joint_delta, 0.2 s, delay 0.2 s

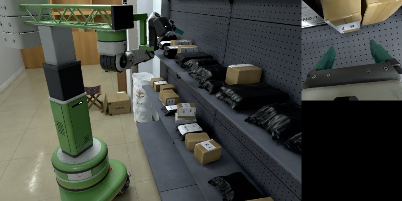R joints -94 78 -29 50 -25 -91 55, 336 770 652, 61 65 -45, -73 69 0, 94. Torso joints 423. Camera 1021 -780 867, -47 77 -43, 85 52 0

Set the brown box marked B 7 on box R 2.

R518469496483499548522500
